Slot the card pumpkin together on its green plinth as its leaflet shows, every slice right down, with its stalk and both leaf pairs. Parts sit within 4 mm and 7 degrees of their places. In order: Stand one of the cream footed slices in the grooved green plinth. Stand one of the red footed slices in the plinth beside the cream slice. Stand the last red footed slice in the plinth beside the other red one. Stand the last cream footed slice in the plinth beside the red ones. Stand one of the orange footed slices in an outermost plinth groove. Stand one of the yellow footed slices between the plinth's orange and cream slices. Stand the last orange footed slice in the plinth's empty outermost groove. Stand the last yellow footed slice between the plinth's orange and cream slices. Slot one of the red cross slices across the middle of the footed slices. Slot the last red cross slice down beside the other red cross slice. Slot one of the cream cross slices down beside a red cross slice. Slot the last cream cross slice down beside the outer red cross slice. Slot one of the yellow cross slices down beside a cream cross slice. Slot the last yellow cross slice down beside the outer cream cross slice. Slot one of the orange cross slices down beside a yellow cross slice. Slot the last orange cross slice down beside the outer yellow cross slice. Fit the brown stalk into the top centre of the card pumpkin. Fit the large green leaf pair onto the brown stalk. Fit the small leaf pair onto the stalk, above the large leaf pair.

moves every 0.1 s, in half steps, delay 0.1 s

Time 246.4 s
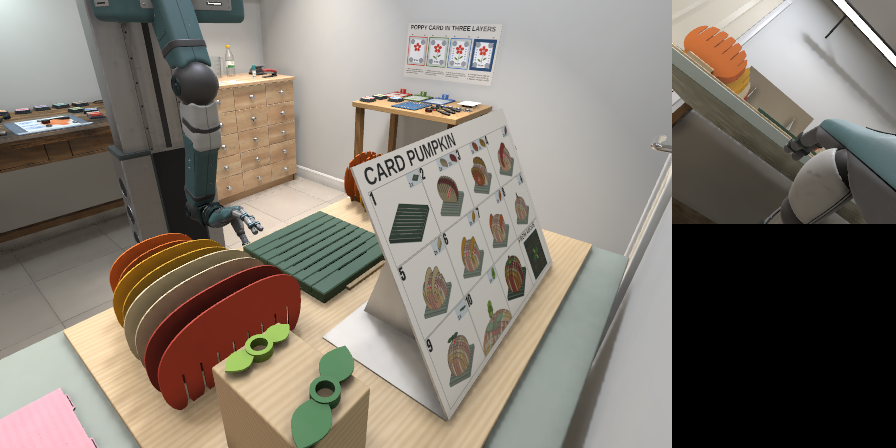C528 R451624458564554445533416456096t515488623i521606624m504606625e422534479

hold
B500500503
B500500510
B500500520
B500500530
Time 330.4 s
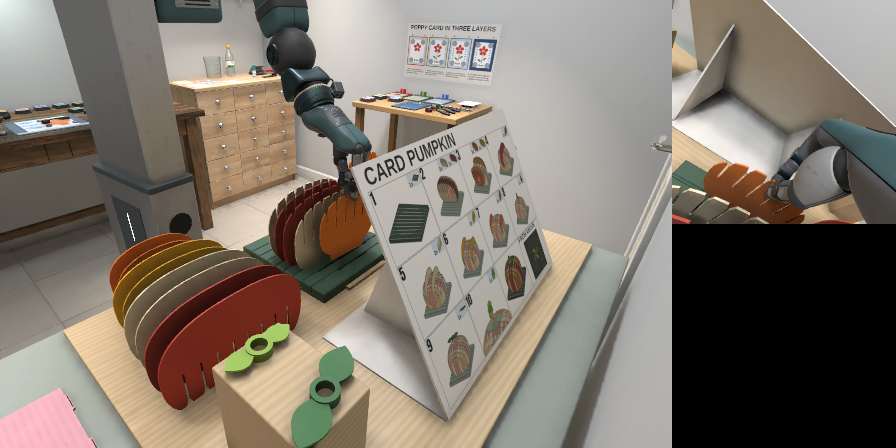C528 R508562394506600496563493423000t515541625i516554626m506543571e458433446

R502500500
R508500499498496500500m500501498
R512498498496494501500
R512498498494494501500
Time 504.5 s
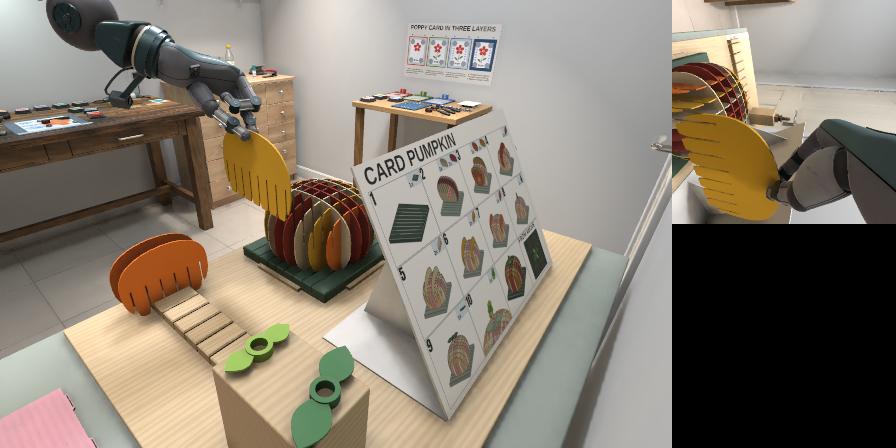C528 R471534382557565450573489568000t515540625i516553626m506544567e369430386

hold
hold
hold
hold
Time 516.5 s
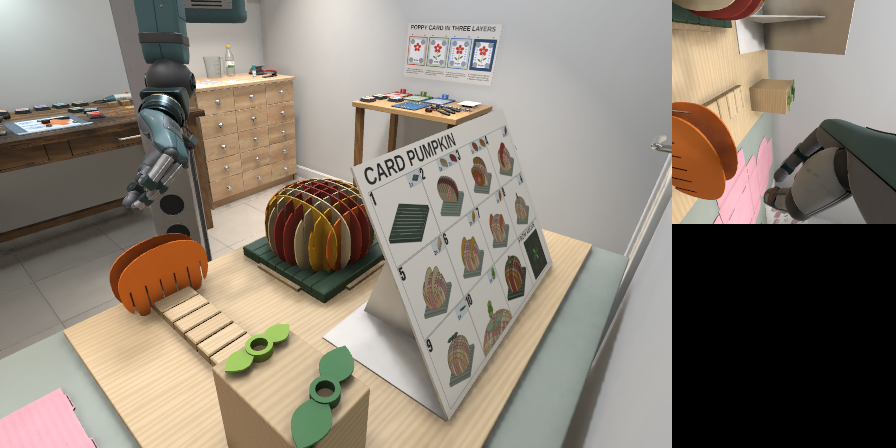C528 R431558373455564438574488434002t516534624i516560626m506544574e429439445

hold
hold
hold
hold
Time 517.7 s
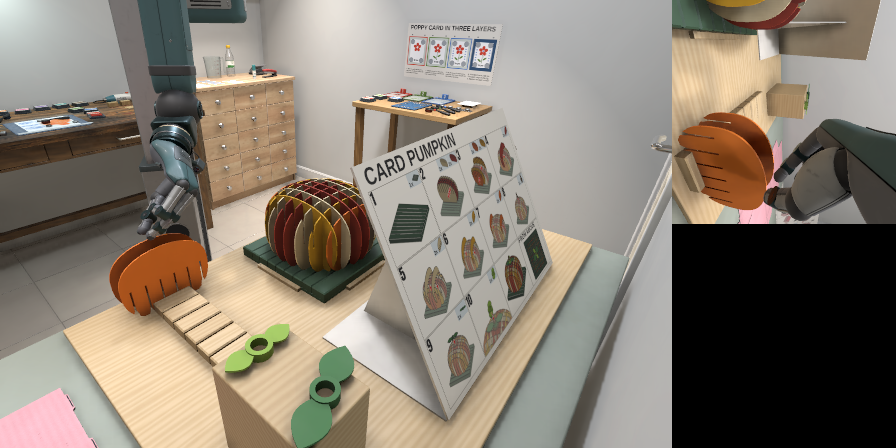C528 R432572376456565438575489435002t516534624i516560626m506544574e430451443

hold
hold
R502500502t499505500i500495500
hold
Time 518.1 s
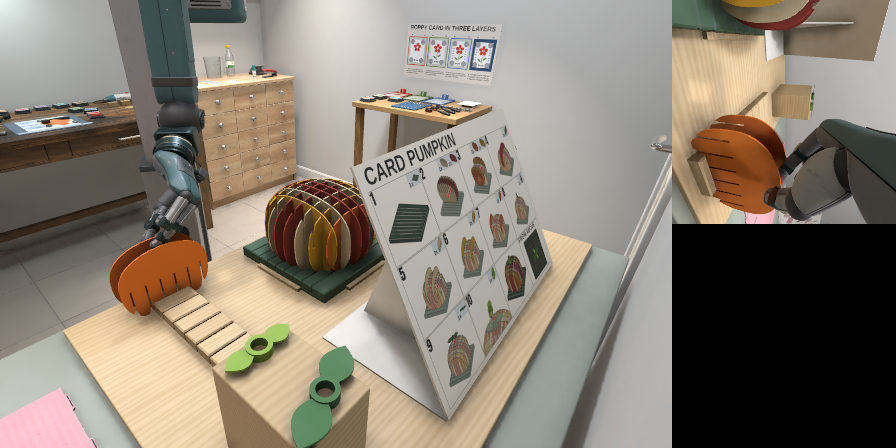C528 R432575376456565438575489435001t515535624i516559626m506544574e430454443

Rt500505500i501494500
Rt500505500i501494500
Rt500503500
Rt500504498i500495498m500500499
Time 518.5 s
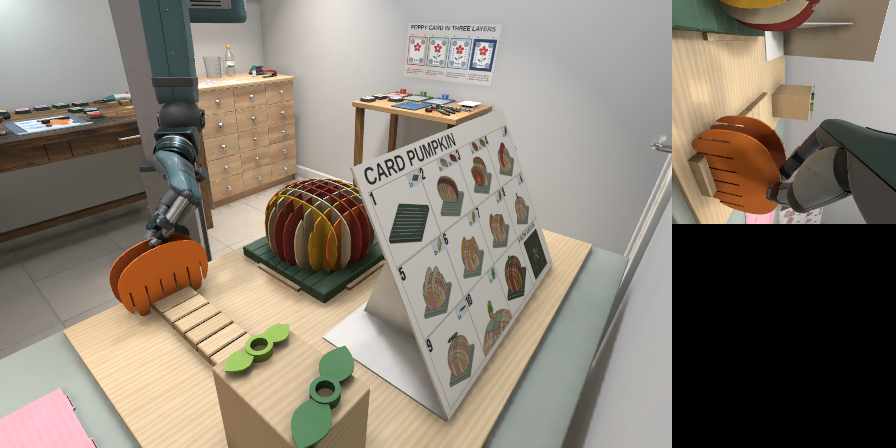C528 R433575376456565438575489435000t515540625i517554626m506544574e430454443

Rt501504498m500500497
Rt501507498i501493498
Rm500500497
Rm500500497
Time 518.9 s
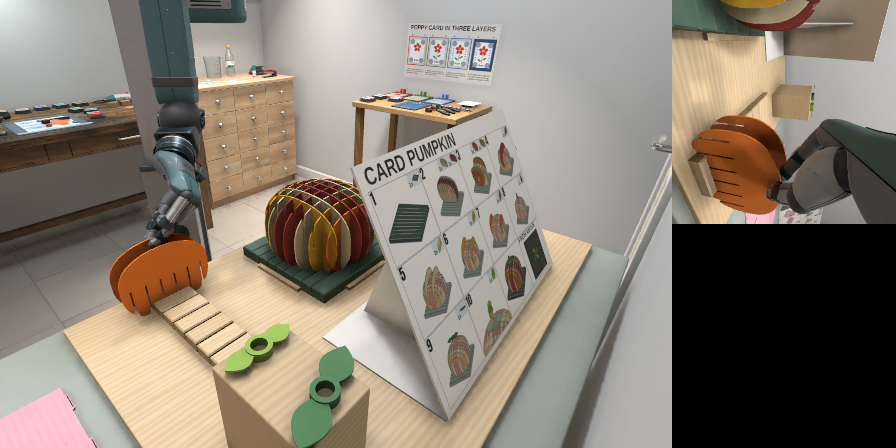C528 R433575376456565438575489435000t515540624i516553626m506544571e430454443

Rm500500497
hold
R502502502
Rm500500498
R500502500502500500500
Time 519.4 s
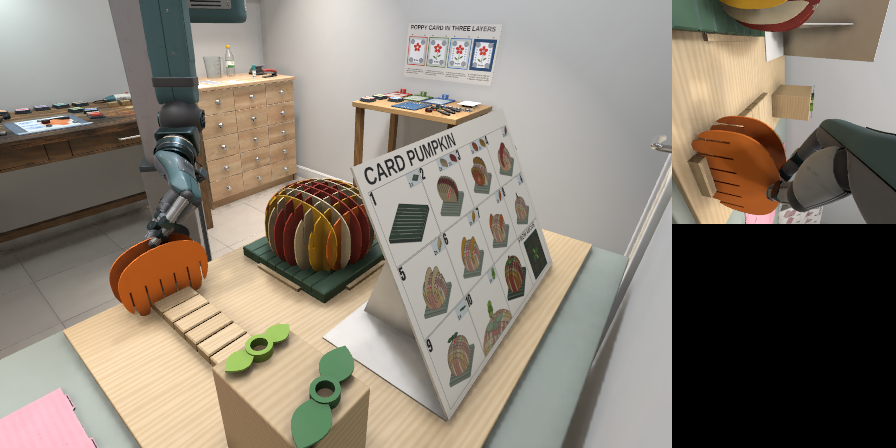C528 R433575376456565438575489435000t515540625i516553626m506544568e430454443

R500500500
hold
R500492500
R500474500
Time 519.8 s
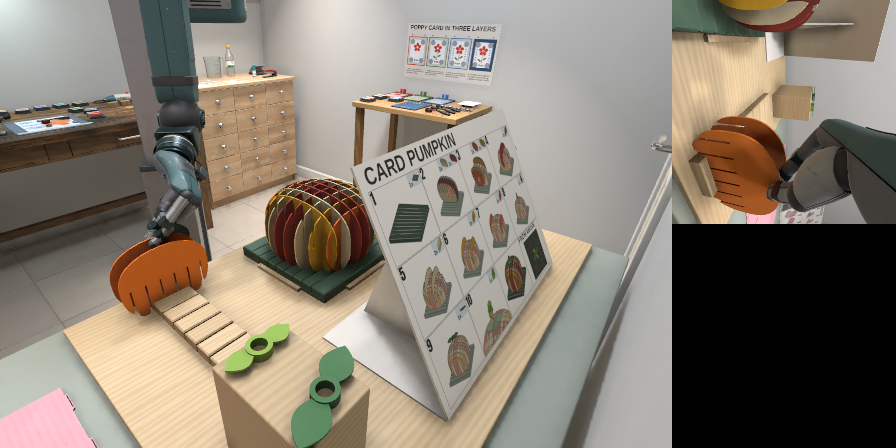C528 R433574376456566439575490435000t515540625i516553626m507544566e430453443

R500454500
R500440500
R500426500
R500408500
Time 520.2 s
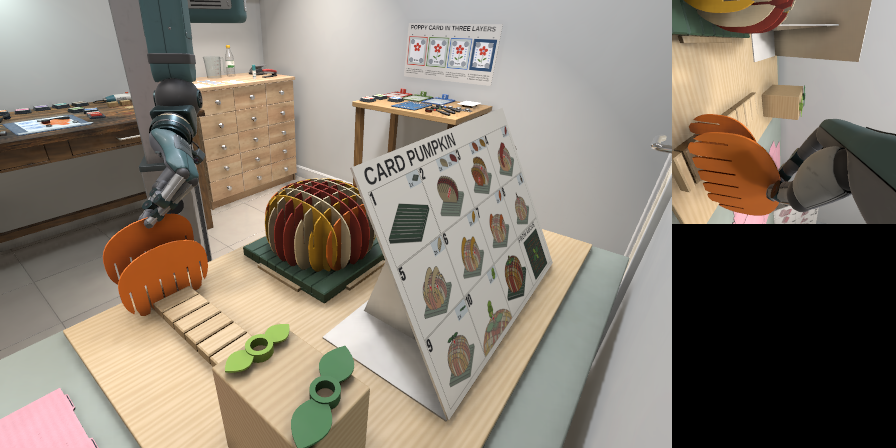C528 R433562376456566439575489435000t515540625i516553626m507544566e430441444

R500396498
R500392498
R521410493500496500500
R557444479500490500500
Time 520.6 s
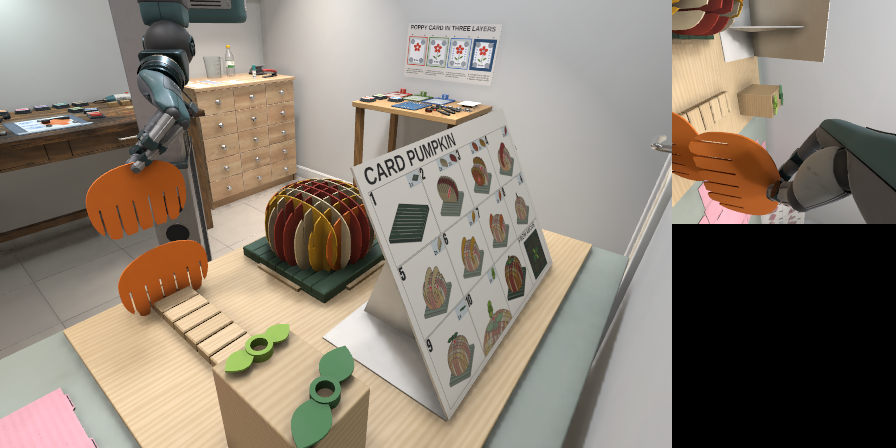C528 R434542376456566438575489435000t515540625i516553626m507544566e430425449

R585476469500486500500
R599492467500484500500
R603498467498484498500
R601500469498484498500
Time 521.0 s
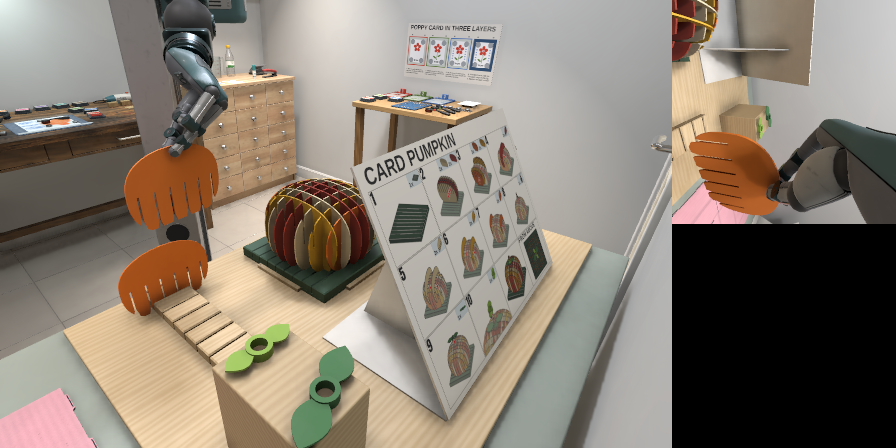C528 R452537370463566434582489444000t515540625i516553626m507544566e437421452

R590500474500486498500
R571500481500490500500
R544500488500494500500
R521500497
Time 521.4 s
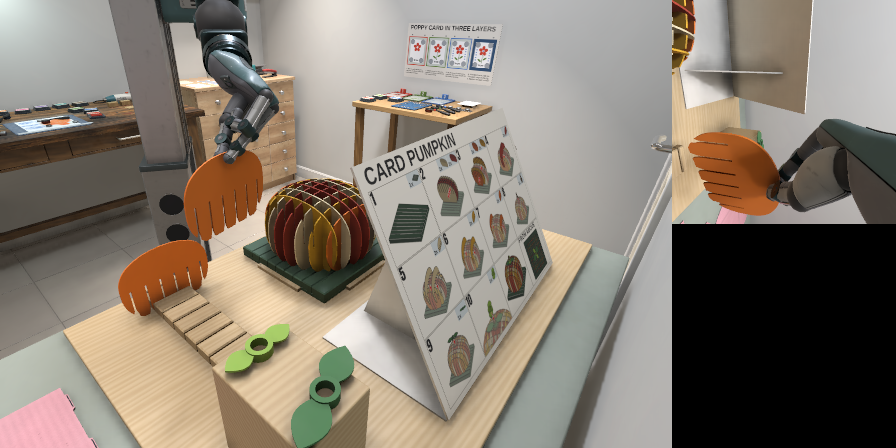C528 R469537364470566431586489451000t515540625i516553626m507544566e445425452

hold
hold
hold
hold
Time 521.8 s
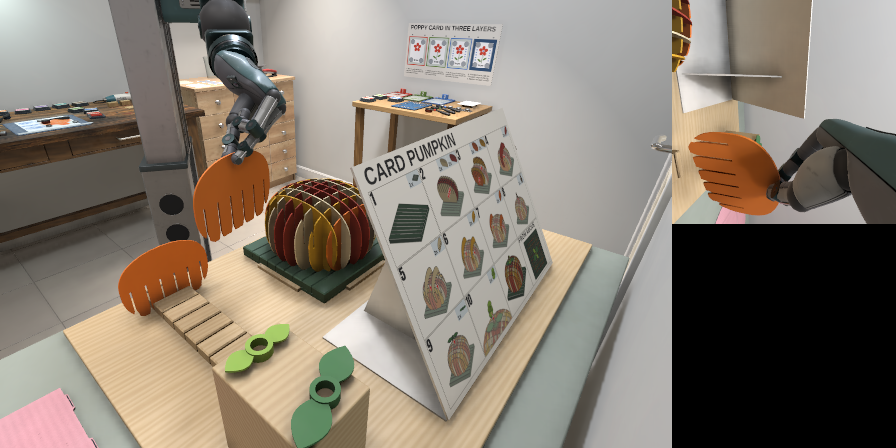C528 R470537364470566431587489452000t515540625i516553626m507544566e446425452

B500500501
B500500511
R500500500500500500500 B500500529
R502498500 B500500545
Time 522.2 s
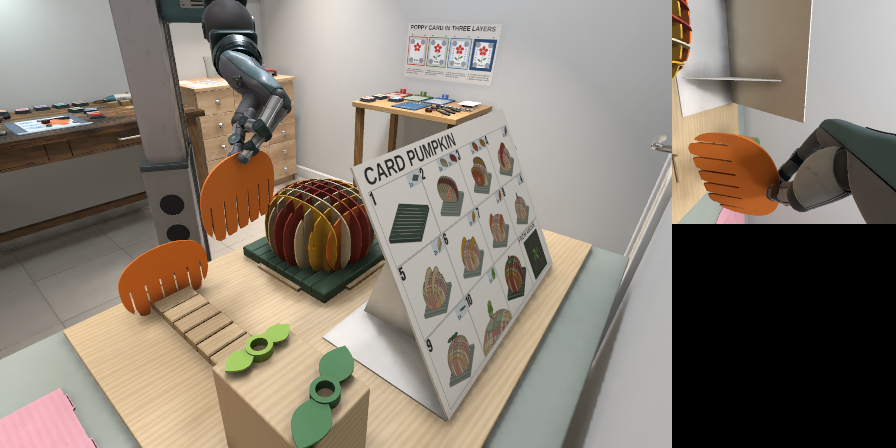C528 R474537366472566430588488454000t515540625i516553626m507544566e447425453

R504498503 B500500552
B500500547
B500500533
R498500498 B500500515
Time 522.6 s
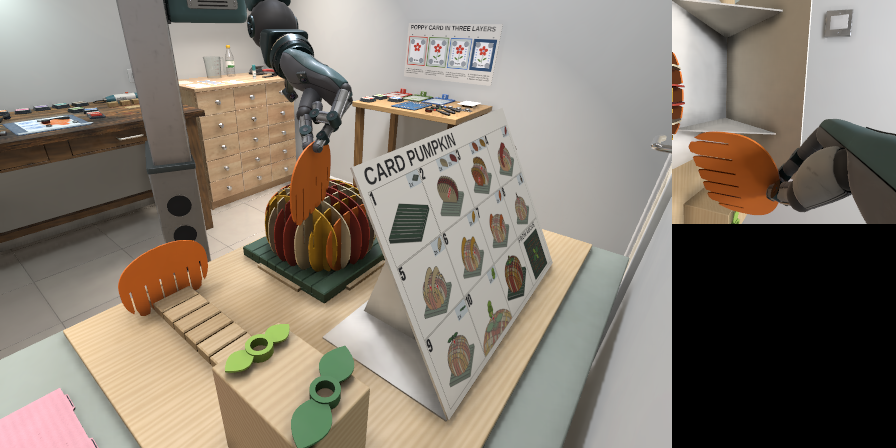C528 R497537378483566427594488467000t515540625i516553626m507544566e458425460

R496500497 B497500505
B491500506
R498500500 B483500513
B477500518
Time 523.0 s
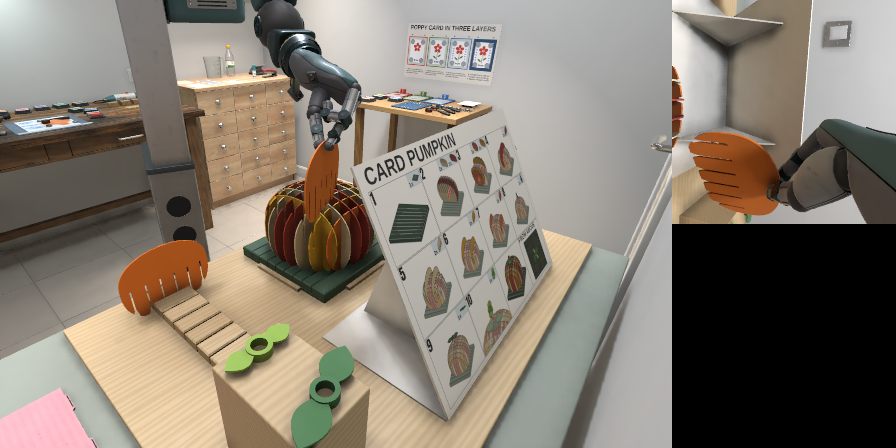C528 R498537379485566426595489470000t515540625i516553626m507544566e456425460

B471499523
R500500500 B465499528
B459499532
R500500500 B454499537
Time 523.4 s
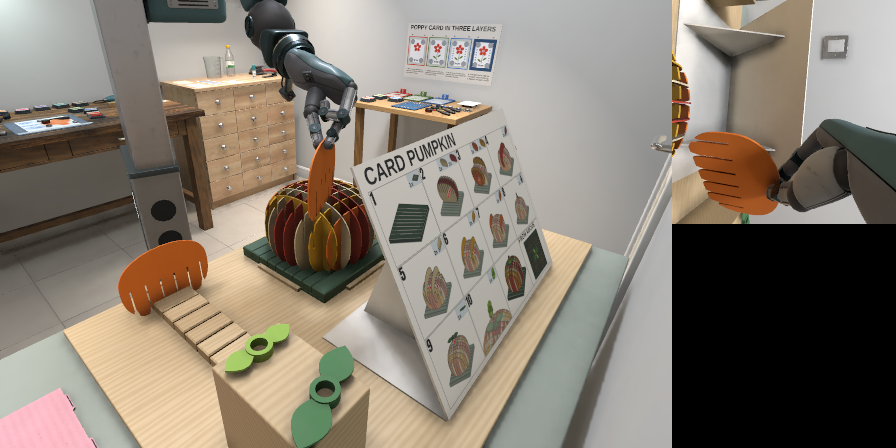C528 R497537380491566425597489478000t515540625i516553626m507544566e448425458

B449498543
B444498547
B440497550
B437497554
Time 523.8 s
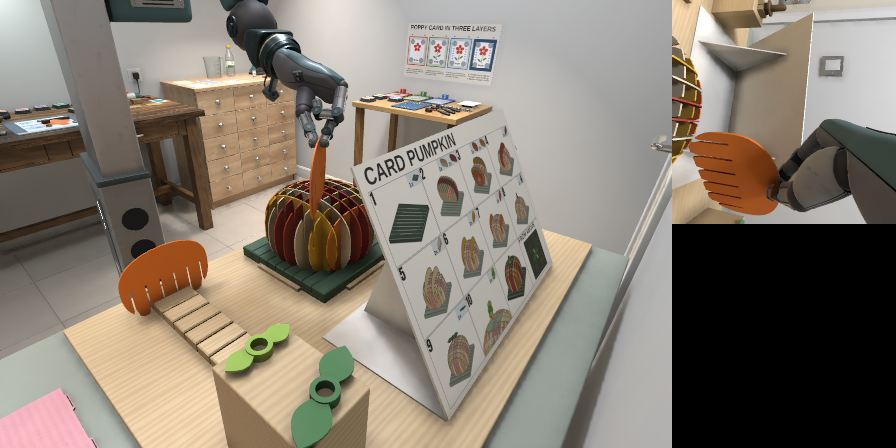C528 R495537383502566425599488492000t515540625i516553626m507544566e436426452

B434497555
B431497557
B429496560
R500500500 B428496562
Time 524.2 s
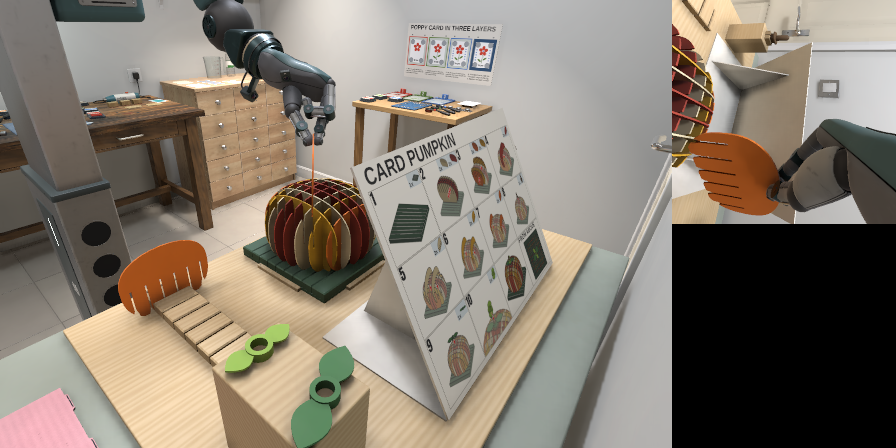C528 R493537385513566426599488507000t515540625i516553626m507544566e426425446

B427496561
B427496561
B428495561
B428495560
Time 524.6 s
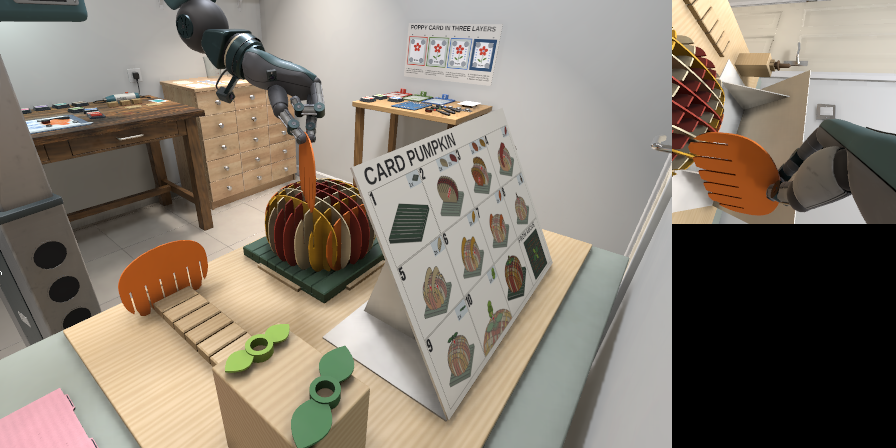C528 R490537387527566430596488525000t515540625i516553626m507544566e413425435

B430496557
B432496555
B435496555
R502500502 B438496552
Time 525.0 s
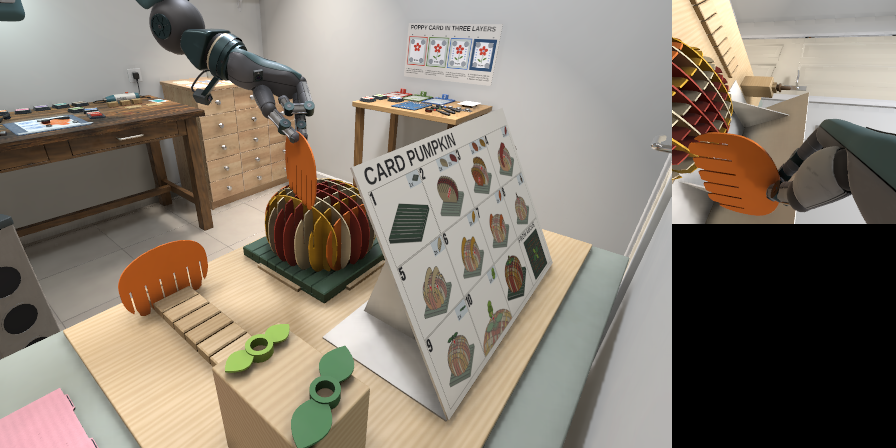C528 R487537389539566436590488542000t515540625i516553626m507544566e403425422

B442497547
B446497543
B451498540
B456498535
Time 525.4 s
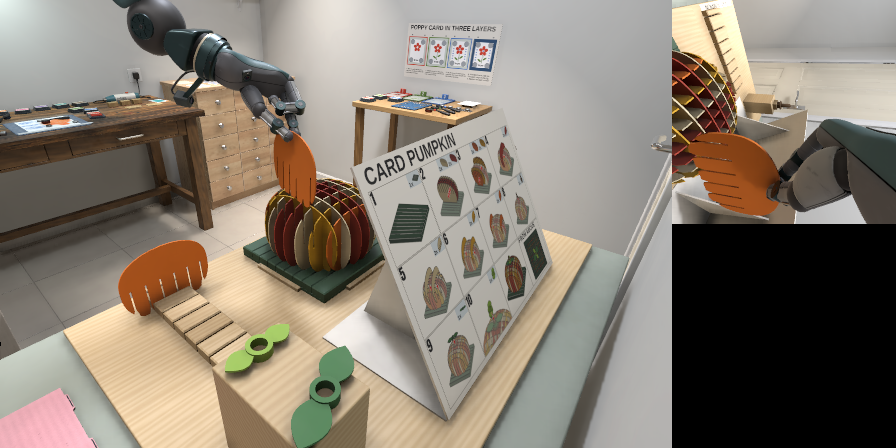C528 R485537390548566442583488555000t515540625i516553626m507544566e396425410

R500500500 B462498531
B468498526
B473499519
B479499513
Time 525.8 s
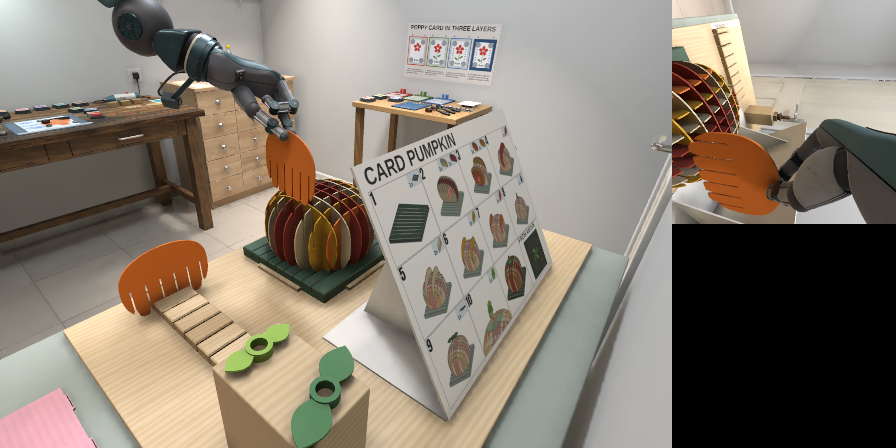C528 R483537391553566447577488563000t515540625i516553626m507544566e392425400

R500500498 B486499509
B493499505
hold
hold
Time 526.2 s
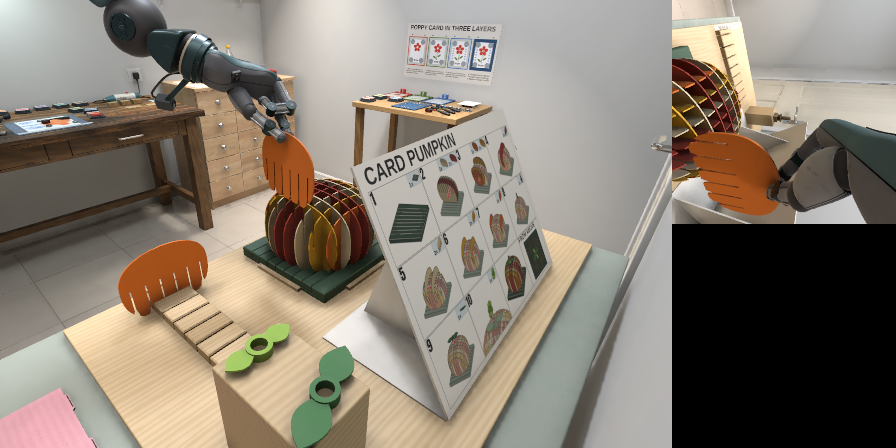C528 R482537389554566448576488564000t515540625i516553626m507544566e391425397

R500500502
hold
hold
hold
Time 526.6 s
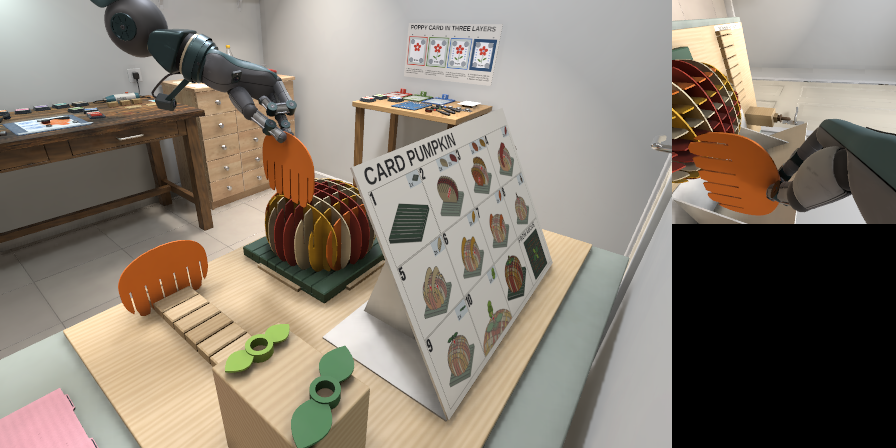C528 R482537389554566448576488564000t515540625i516553626m507544566e391425397

hold
hold
hold
R512500516500498500500 B500500500
R528500534500494498500
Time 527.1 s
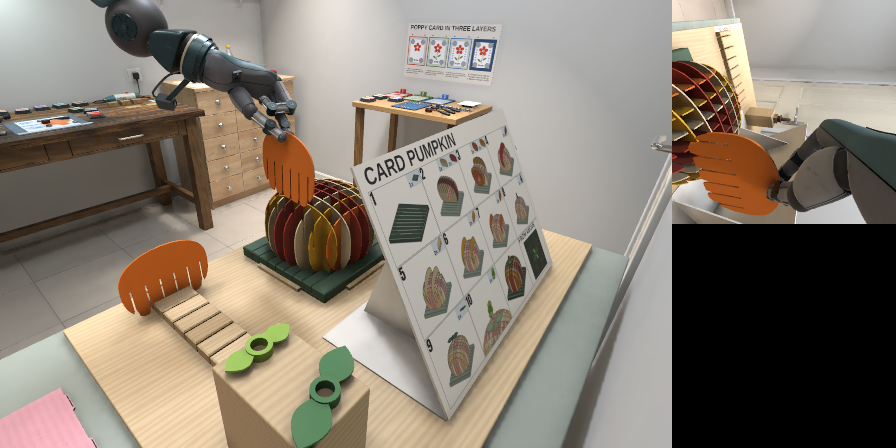C528 R482537390554566448576488564000t515540625i516553626m507544566e391425398

R543502554502492498500
R555502568502490498500
R560504579503490496500
R562502581504490497500
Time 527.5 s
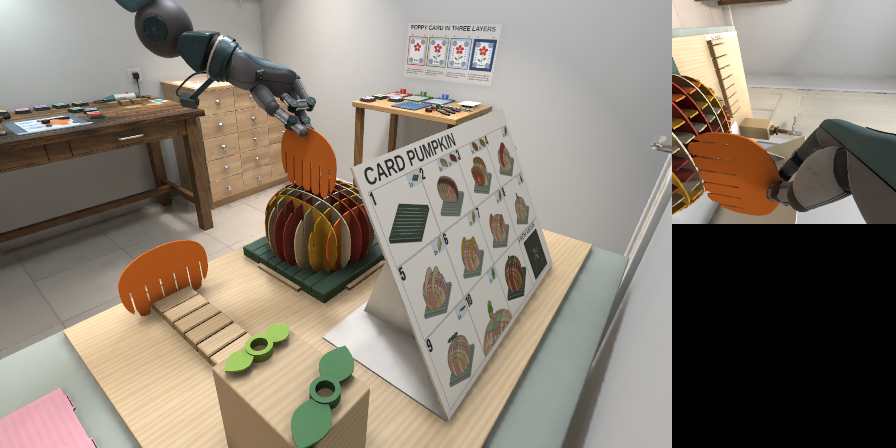C528 R493538402558566452571487569000t515540625i516553626m507544566e393432404

R562504581503490496500
R557506574503490496500
R537518553
R520528531502496498500
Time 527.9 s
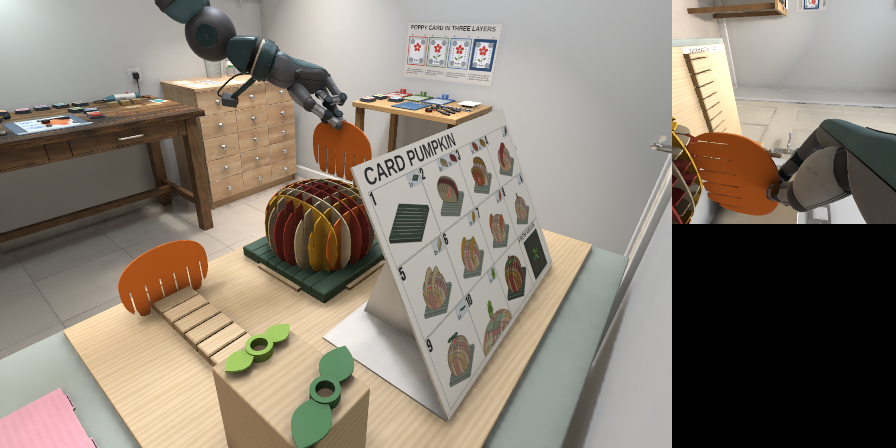C528 R505539418563566458566484573000t515540625i516553626m507544566e395443410

R506520515
R501506506
hold
hold
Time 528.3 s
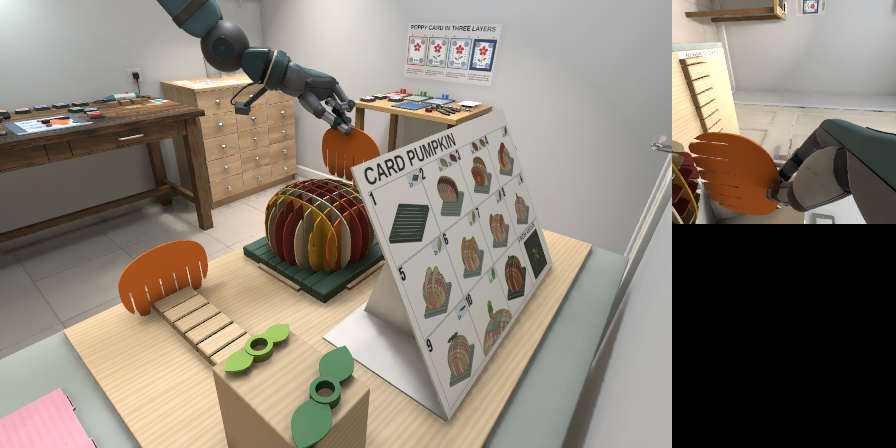C528 R507543421563566459565483574000t515540625i516553626m507544566e396446411

R500518502
R500536500
R498546500
R498548500500500498500
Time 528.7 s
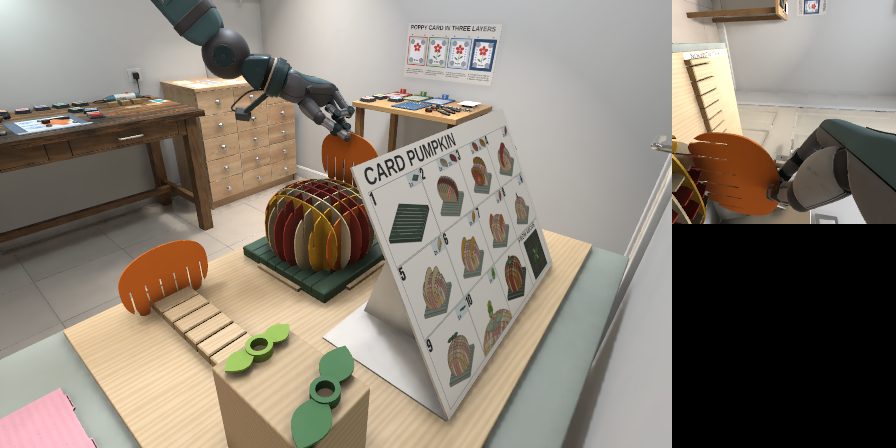C528 R507546421563566459565483574000t515540625i516553626m507544566e396450411

R498550500
R500550500
R500546502
R498538502
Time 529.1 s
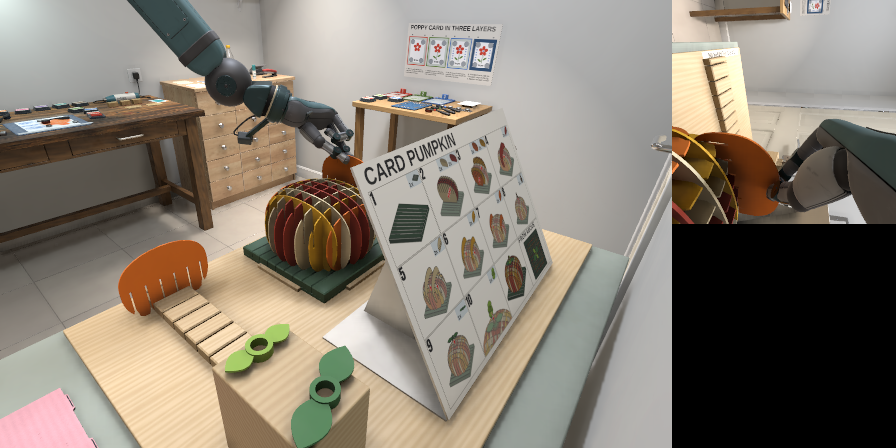C528 R507557421564565459565483574000t515540625i516553626m507544566e396461411

R498522502
hold
hold
hold
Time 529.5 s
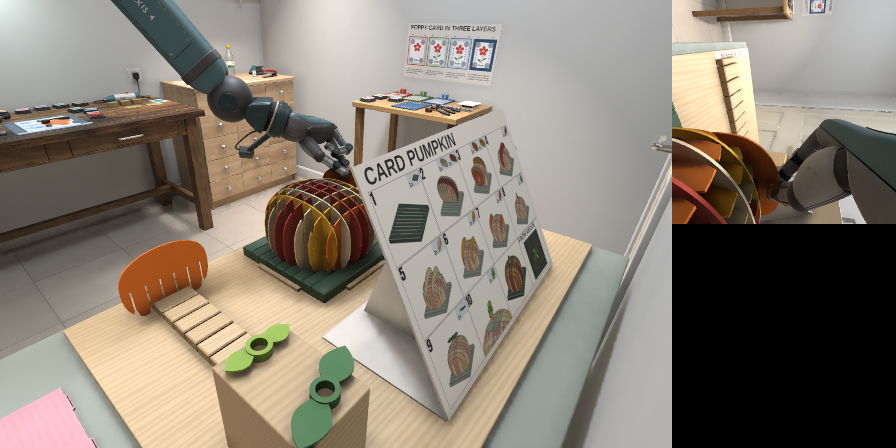C528 R507562421564565459565482574000t515540625i516553626m507544566e396466411

R500514500
R500528502
R500522502
hold
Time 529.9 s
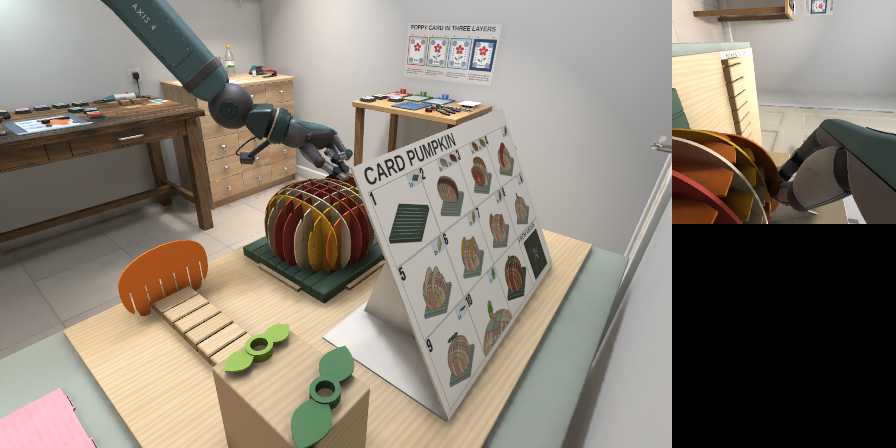C528 R507566421564565459565482574000t514540625i516553626m507544566e395470411

hold
Rt502506498i501495498
R500502500t502504499i501497499
Rt500501500i500499500
Rt500498500i500501500
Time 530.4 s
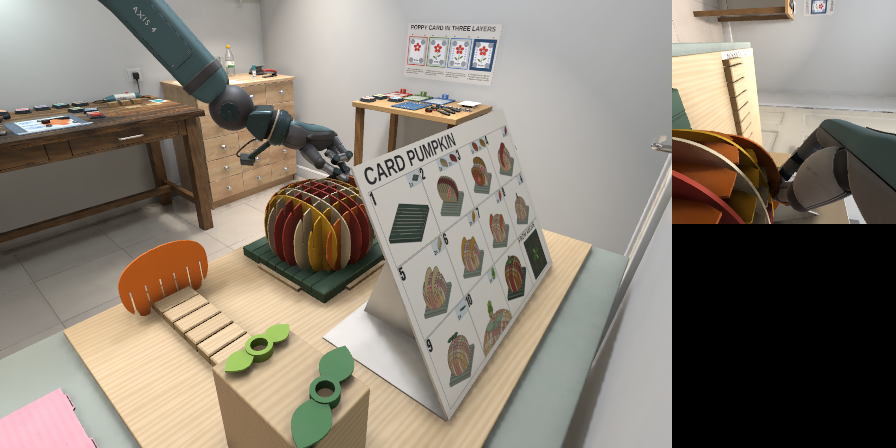C528 R507566421564565459565482574000t514541624i517553626m507544566e395471411

Rt500496500i499502500
Rt500494500i499504500
Rt501493500i499505499m500500504
Rt502493500i500503499m500500505
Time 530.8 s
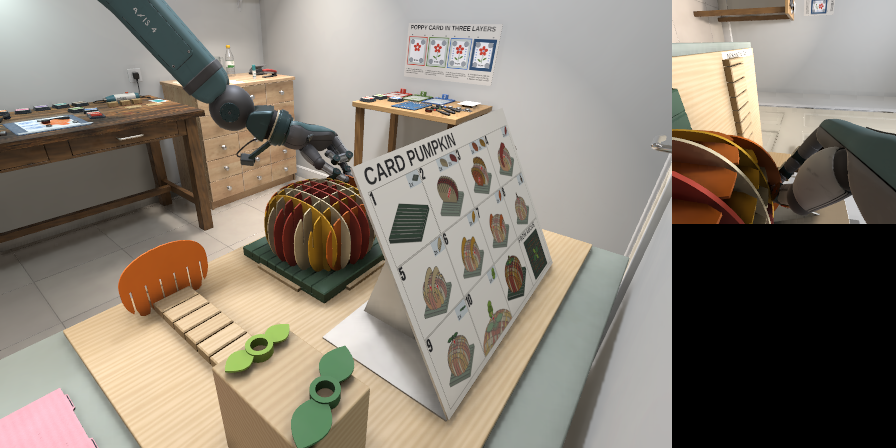C528 R507566421564565459565482574000t513538624i516557626m507544567e395471411

Ri500501500m500500505
R498498500t503493501i500501500m500499503
R498484500m500500502
R495470495t503492502i500501500m500500502
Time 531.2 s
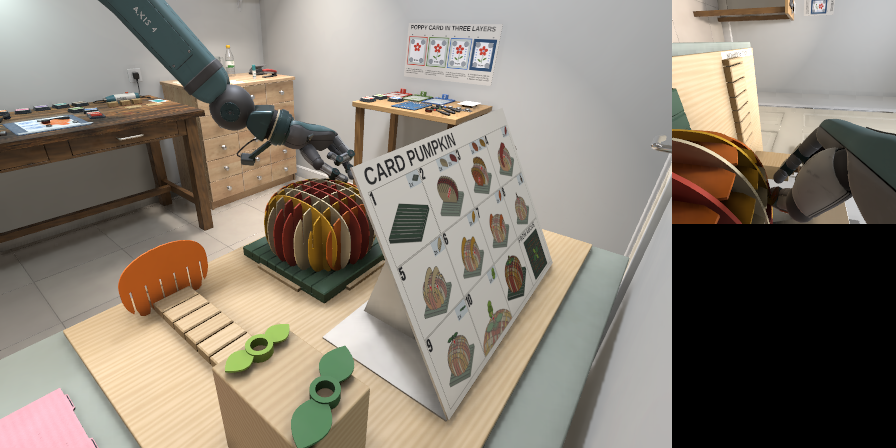C528 R507566421564565459565483574001t514535623i516559625m507543572e396469411

R479466477498502500500
R461474456498506500500t500499501
R444484436498508502500t499504500
R432492422498510502500
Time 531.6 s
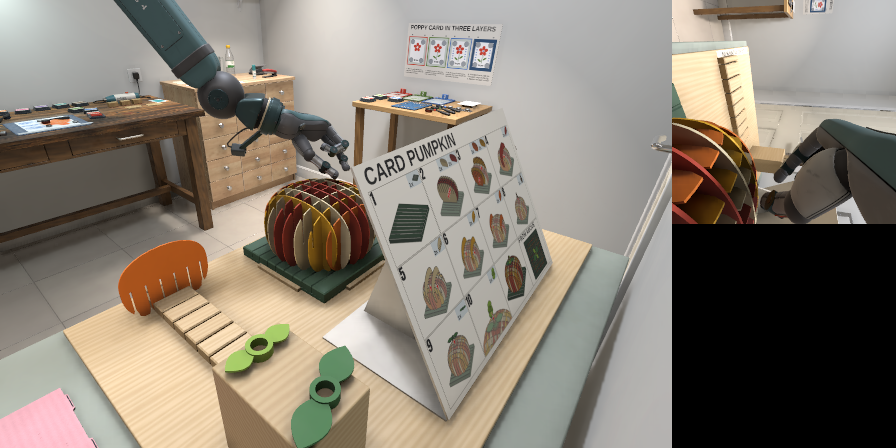C528 R502560417563565458566483573007t516529625i516560626m507543574e397459409

R427496416498512502500
R427498414498512502500
R427498414498514502500
R427498412498514502500
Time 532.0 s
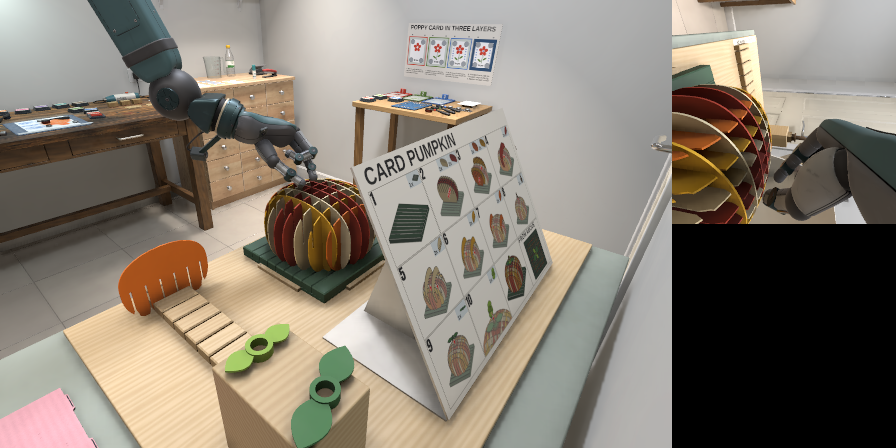C528 R487559400559565452572485568003t516533625i516560626m507543574e397448402

R427496412498514502500
R427496412498516500500
R427498412498516500500
R427498414498516502500
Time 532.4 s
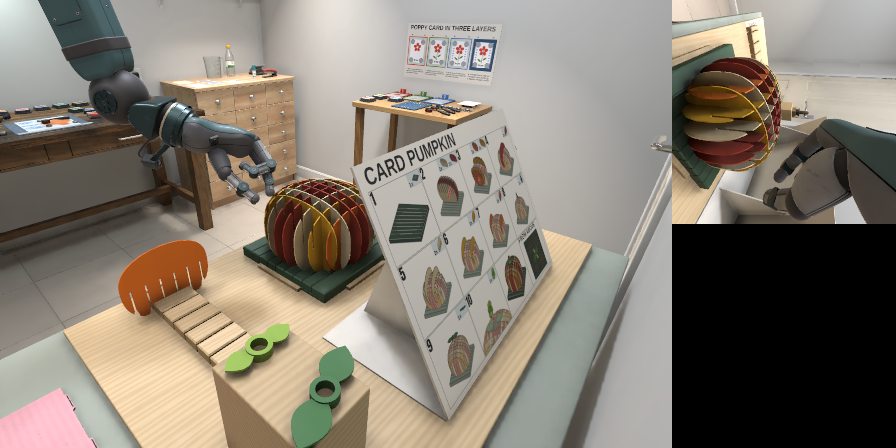C528 R471558381553565445579486560003t516533625i516560626m507543574e395441393

R429498414498516502500
R432496418498516502500
R444498434498514502500
R460500452500510502500
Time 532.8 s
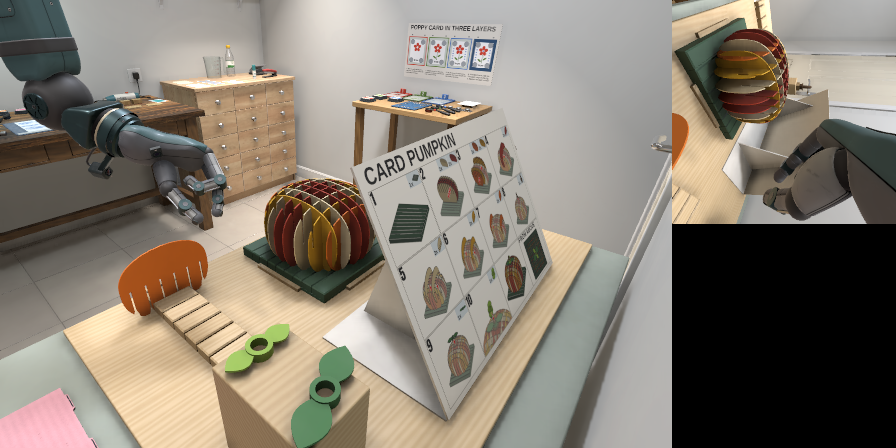C528 R454557362545564438586488549003t516533625i516560626m507543574e392437381

R479500473
R493500489500502500500
hold
hold
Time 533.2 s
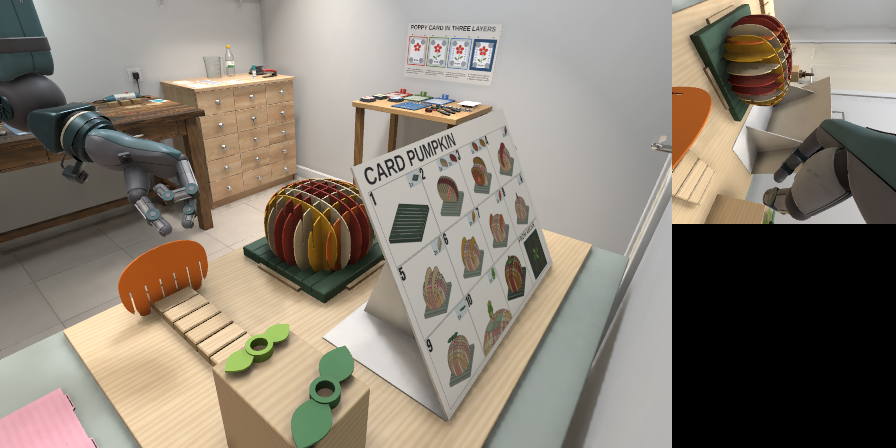C528 R451558358542564436588488546003t516533625i516560626m507543574e392437379

R500498498
hold
B501500498
B506500494
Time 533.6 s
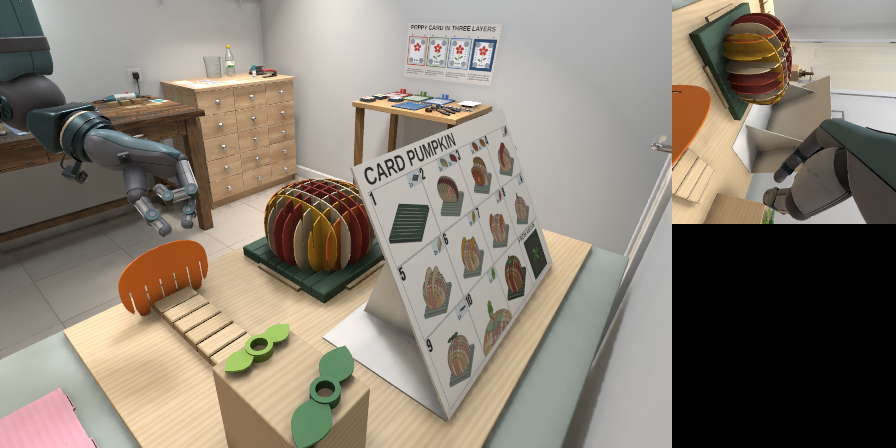C528 R451557357542564436588488546003t516533625i516560626m507543574e392437378

B513500488
B520500482
B526499475
R500500500 B532499469
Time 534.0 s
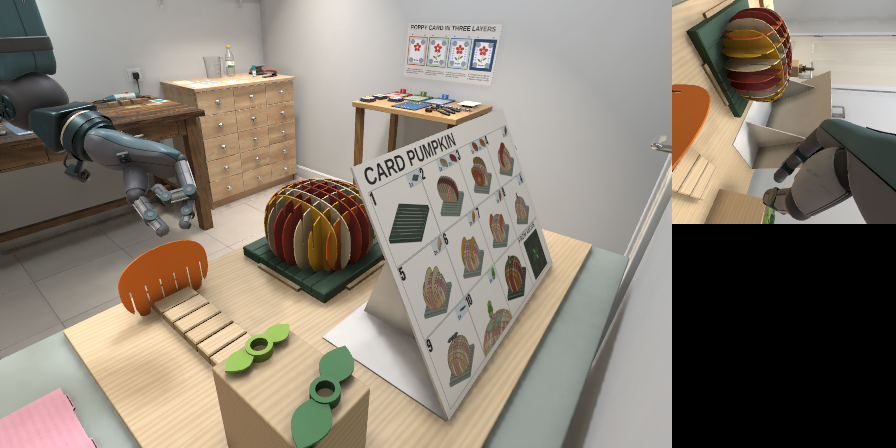C528 R450557357538564434591488541003t516533625i516560626m507543574e392437382

B538499465
R500500500 B543499459
B549498452
R500500500500500500500 B554497446
